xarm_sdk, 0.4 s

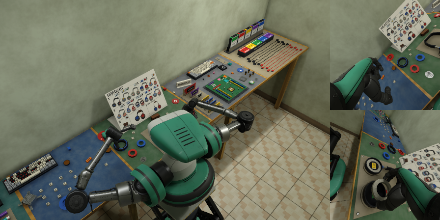R 354 -298 71, 2 1 -100, 50 87 1, 67, tips 15 5 124, 24 86 125, 6 88 126, -10 41 65, -21 40 58. L 378 151 269, 1 -3 -100, -96 27 -2, 33, tips 15 -14 109, 15 -80 110, 6 -44 74, -10 -41 66, -22 -39 59. Base. Camera -499 591 1426, 53 -49 -70, -68 -73 0
right.set_servo_cartesian([354.1, -298.2, 71.2, 179.2, 0.6, 149.9])
right.set_gripper_position(591)
right.move_thumb(15.1, 5.3, 124.1)
right.move_index(23.6, 86.4, 125.0)
right.move_middle(6.2, 87.7, 125.7)
right.move_ring(-9.7, 40.9, 64.5)
right.move_little(-21.3, 39.6, 58.0)
left.set_servo_cartesian([378.4, 150.7, 269.3, -178.9, -1.2, -105.5])
left.set_gripper_position(292)
left.move_thumb(15.2, -13.8, 108.6)
left.move_index(15.3, -79.9, 109.7)
left.move_middle(6.1, -43.7, 74.4)
left.move_ring(-9.7, -40.5, 66.2)
left.move_little(-21.7, -38.5, 59.2)
base.move(0.0, 0.0, 0.0)

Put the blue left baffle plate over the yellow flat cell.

right.set_servo_cartesian([354.2, -298.4, 70.8, 179.3, 0.6, 149.9])
right.set_gripper_position(573)
right.move_thumb(15.4, 6.4, 124.2)
right.move_index(23.5, 85.4, 125.0)
right.move_middle(6.2, 87.5, 125.8)
right.move_ring(-9.7, 40.9, 64.7)
right.move_little(-21.1, 39.6, 58.0)
left.set_servo_cartesian([388.7, 255.7, 269.2, -179.1, -0.5, -105.0])
left.set_gripper_position(289)
left.move_thumb(15.3, -13.6, 108.5)
left.move_index(15.2, -79.7, 109.4)
left.move_middle(6.1, -43.7, 74.7)
left.move_ring(-9.8, -40.1, 66.0)
left.move_little(-21.5, -38.5, 59.2)
base.move(0.1, -0.1, 0.0)
